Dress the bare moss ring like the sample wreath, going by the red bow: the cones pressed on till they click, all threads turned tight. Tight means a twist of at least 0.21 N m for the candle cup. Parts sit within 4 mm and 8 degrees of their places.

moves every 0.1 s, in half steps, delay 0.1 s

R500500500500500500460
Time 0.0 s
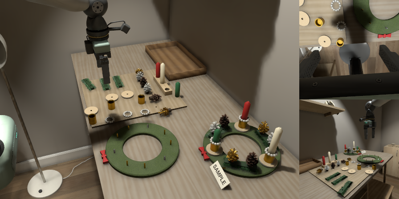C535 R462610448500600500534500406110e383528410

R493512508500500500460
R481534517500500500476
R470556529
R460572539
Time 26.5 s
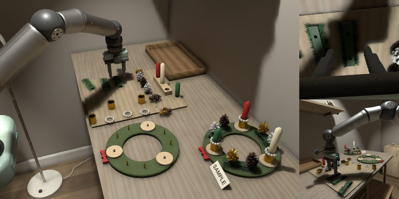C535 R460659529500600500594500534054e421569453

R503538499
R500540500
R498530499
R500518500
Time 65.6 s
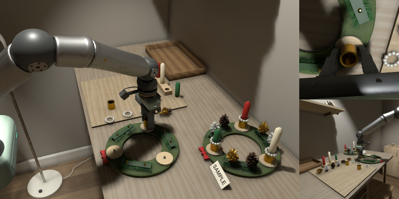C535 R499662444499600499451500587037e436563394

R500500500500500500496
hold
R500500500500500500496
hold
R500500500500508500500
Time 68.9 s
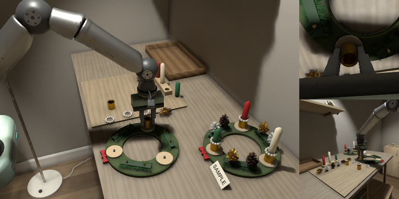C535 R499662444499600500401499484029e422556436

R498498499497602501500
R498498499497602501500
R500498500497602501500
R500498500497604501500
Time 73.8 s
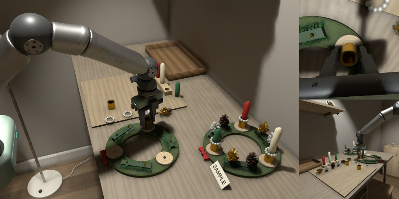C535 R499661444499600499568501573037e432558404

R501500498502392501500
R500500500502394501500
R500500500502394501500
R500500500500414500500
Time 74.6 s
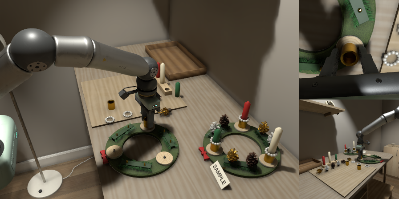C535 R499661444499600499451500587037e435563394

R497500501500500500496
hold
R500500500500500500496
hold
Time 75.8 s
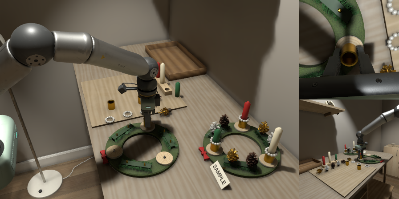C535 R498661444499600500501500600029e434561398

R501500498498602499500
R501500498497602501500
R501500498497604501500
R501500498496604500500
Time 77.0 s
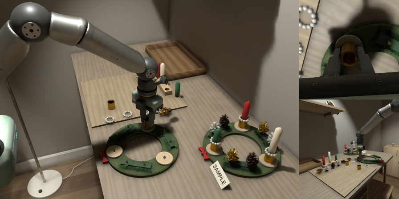C535 R499661444499600500569501428029e427555418

R498500499498602499500
R498500499498604499500
R498500499499602502500
R498500499499602502500
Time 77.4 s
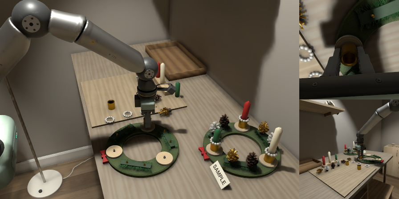C535 R499661444500600500497500400029e425554425

R498500499497602501500
R500500500497602501500
R500500500497602501500
R500500500497602501500
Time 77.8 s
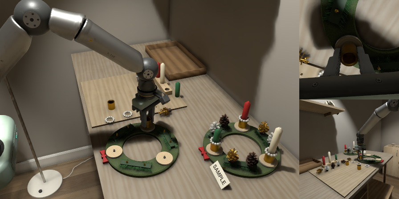C535 R499661444499600500427500432029e423555431

R500500500497602501500
R500498500497602501500
R500498500497604501500
R500498500498604499500
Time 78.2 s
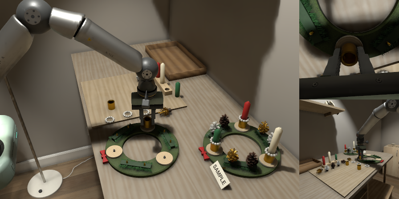C535 R499661444499600500400499493029e421557438

R500498500498602499500
R500498500498602499500
R500498500498602499500
R500498500498602499500
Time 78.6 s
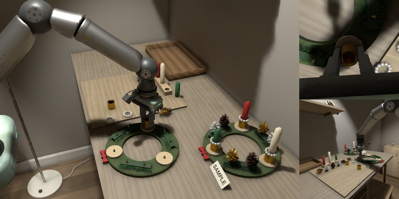C535 R499661444499600500432500574029e419560445

R500498500498596499500
R500498500498558499500
R500498500500520500500
hold
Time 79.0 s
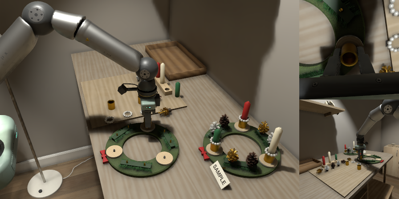C535 R499661444499600500490500599029e418563451

hold
R500498500500498500510
R500498500500498500509
hold
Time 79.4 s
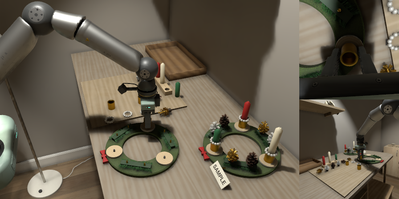C535 R499661444499600500491500600039e418563451

hold
R500502500500476500500
R500502500500432500500
R501500498500402500500
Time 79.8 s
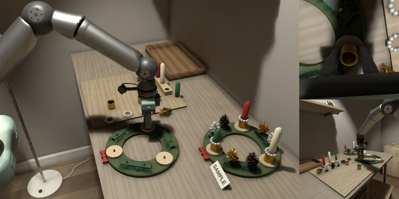C535 R499661444499600500484500599038e418562450

R500498500500392500500
R500500500502390501500
R500500500502392501500
R500500500500392500500
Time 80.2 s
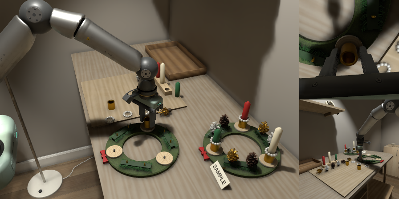C535 R499661444499600500418500557038e420559443

R497500501500392500500
R500500500502392501500
R501500498502392501500
R500498500502392501500
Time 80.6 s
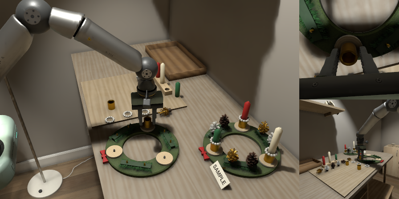C535 R499661444499600500402499478038e422556436

R500498500500392500500
R500500500500390500500
R500502500502390501500
R500500500502392501500
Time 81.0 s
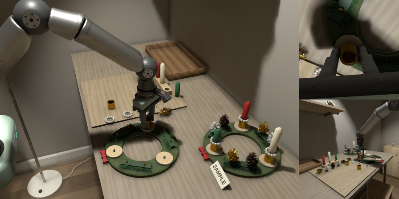C535 R499661444500600499451499413038e424555429

R500500500500392500500
R500500500500392500500
R500500500502392501500
R500500500502392501500
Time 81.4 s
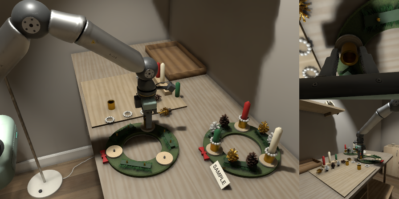C535 R499661444500600500532500405038e426554422

R500500500500392500500
R500500500500392500500
R500500500502392501500
R500500500502392501500
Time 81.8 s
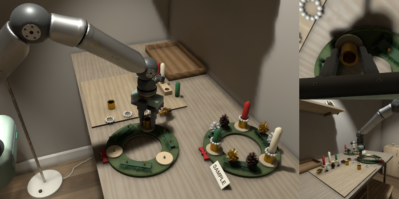C535 R499661444499600500592500460038e428555414

R500500500500392500500
R500500500500392500500
R500500500502392501500
R500500500502392501500
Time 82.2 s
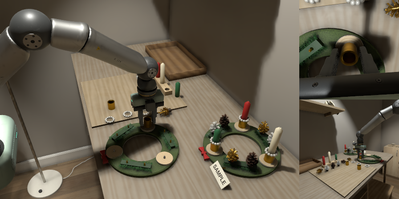C535 R499661444499600499591501541038e430557407

R500502500500392500500
R500500500500412500500
R500500500502448501500
R500500500500476500500
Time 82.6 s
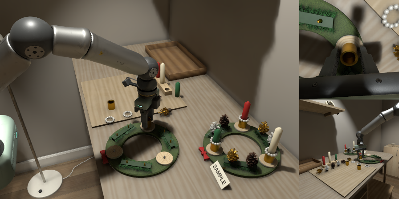C535 R499661444499600499536501593038e433559401

R500500500500492500500
hold
hold
R500500500500500500496
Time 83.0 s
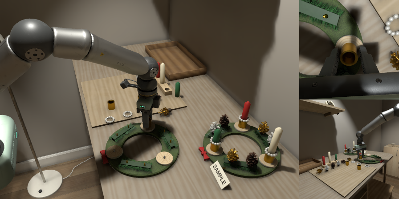C535 R499661444499600499525501597038e433560400

hold
hold
R500500500500500500496
hold
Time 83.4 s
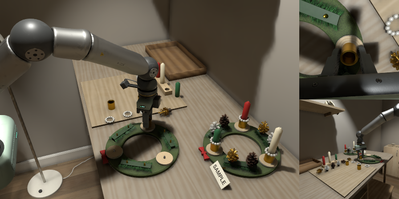C535 R499661444499600499525501597034e433560400

R500500500500500500496
hold
hold
R500500500500524500500
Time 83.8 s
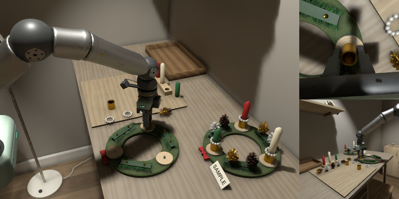C535 R499661444499600500525501597029e433560400

R500500500500566500500
R500500500498594499500
R500500500498602499500
R500500500498602499500
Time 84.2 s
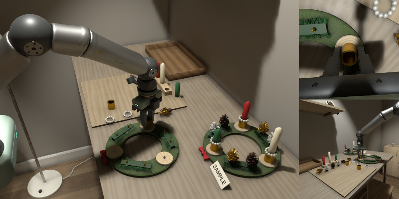C535 R499661444499600500571501571029e432558404

R498500499497602501500
R498500499497602501500
R498500499497602501500
R498500499497602501500
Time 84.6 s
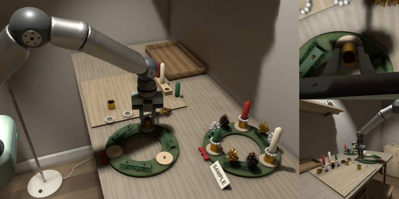C535 R499661444499600500600501500029e429556410

R498500499497602501500
R498500499497604501500
R498500499499604502500
R498500499500602500500
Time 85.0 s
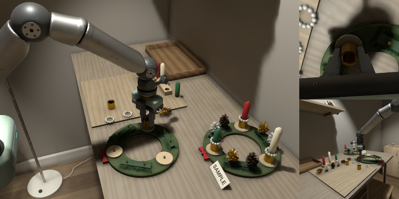C535 R499661444499600500570500428029e427555417

R498500499498602499500
R498500499497602501500
R498500499497602501500
R500500500498602499500
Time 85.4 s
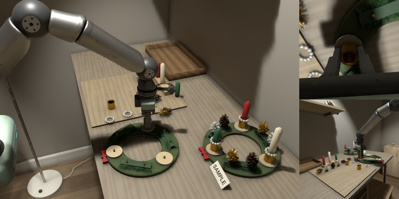C535 R499661444499600500498500400029e425554424

R500500500498602499500
R500500500498604499500
R500500500497604501500
R500500500497602501500
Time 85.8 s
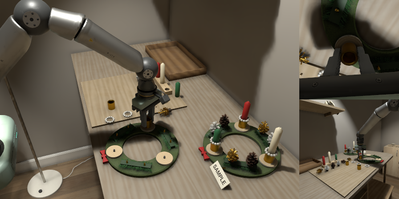C535 R499661444499600500427500431029e423555431

R500500500498602499500
R500500500498602499500
R500500500497602501500
R500500500497602501500
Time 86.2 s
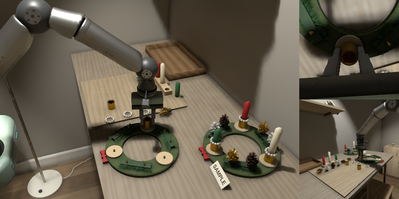C535 R499661444499600500400499503029e421557438

R500500500498602499500
R500500500498602499500
R500500500498604499500
R500500500498580499500
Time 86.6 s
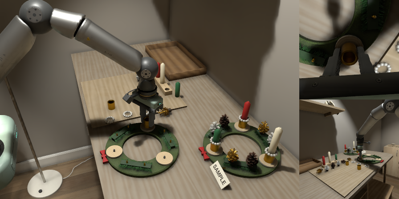C535 R499661444499600500432500573029e420560445

R500500500500538500500
hold
R498500499500502500506
hold
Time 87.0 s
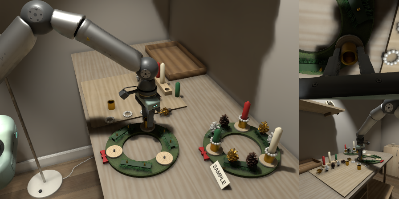C535 R499661444499600500453500588029e419561448

hold
hold
R498500499500500500490
R498502499500502500500
R498502499500514500500
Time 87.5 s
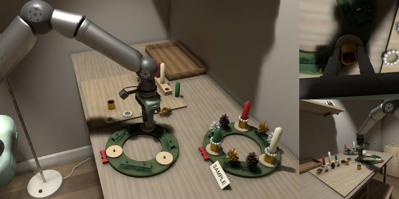C535 R499661444499600500453500588029e419561448

R498502499499528502500
R498502499499522502500
hold
hold
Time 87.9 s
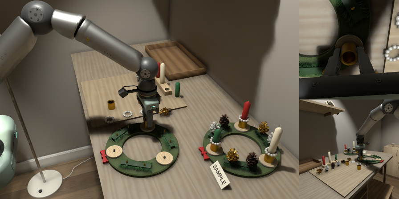C535 R499661444499600500463500593029e419562448

R498502499500504500511
hold
R500502500
hold
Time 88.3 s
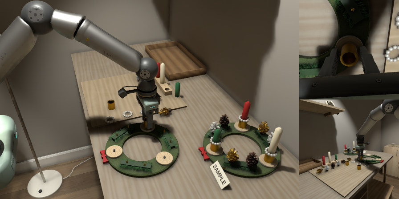C535 R498662444499600500465500594040e419562449

hold
hold
R500478500
R499458502500498500503
R489452508500480500500
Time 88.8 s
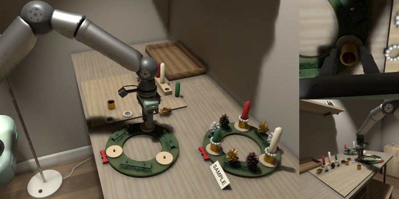C535 R499660444499600500465500594040e418561448

R480458516500458500500
R471468523500440500500
R467480527500430500500
R466488529500426500500
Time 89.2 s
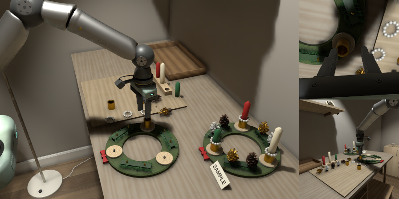C535 R495651447500600500440500580043e413554446

R466490529500426500500
R466494529500426500500
R466496529502426501500
R466496529501426503500
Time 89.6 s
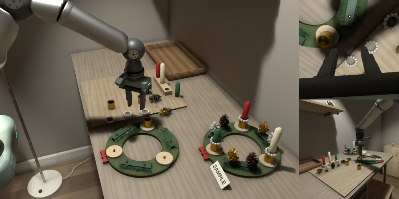C535 R487649454500600500406500534043e407548443

R467498527500426500500
R466500529500428500500
R466500529500428500500
R467502527500426500500
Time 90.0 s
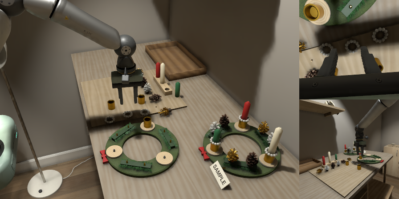C535 R479648460500600500402500478043e404544440

R465502526502426501500
R464504528502426501500
R466506529500426500500
R466508529500426500500
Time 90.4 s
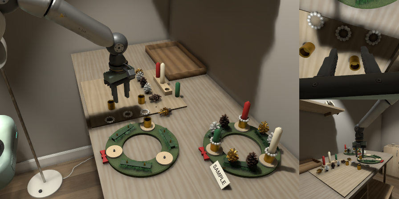C535 R472649467500600500430500429043e401541437

R466510529500426500500
R464512528500428500500
R467516527500430500500
R472524521500440500500
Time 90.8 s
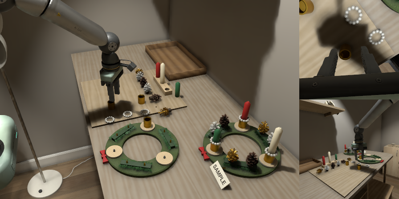C535 R464651473500600500480500402043e400540436

R480530516500456500500
R490520510500476500500
hold
hold
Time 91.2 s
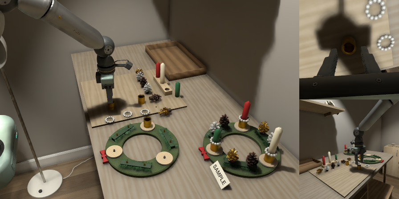C535 R459656477500600500513500401043e401541436

hold
R500500500
hold
hold
R500502500
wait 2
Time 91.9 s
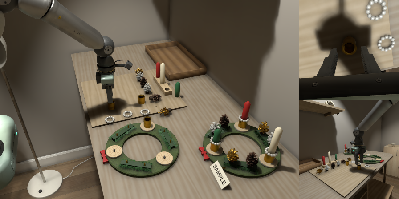C535 R459656477500600500514500401043e401541436

hold
R501510498
R501520498
R500528500
R500530500
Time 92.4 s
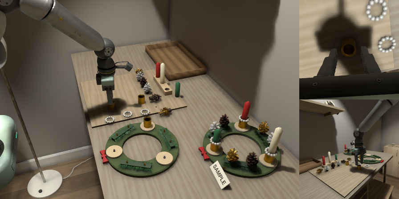C535 R459658477500600500514500401043e402542437

R500528500
R500524500
R500514500
hold
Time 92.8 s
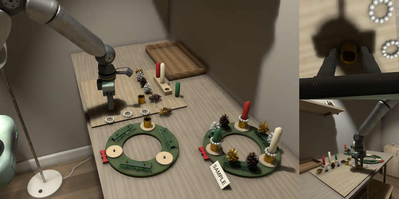C535 R459665477500600500514500401043e405544439

hold
R500500500500500500478
hold
hold
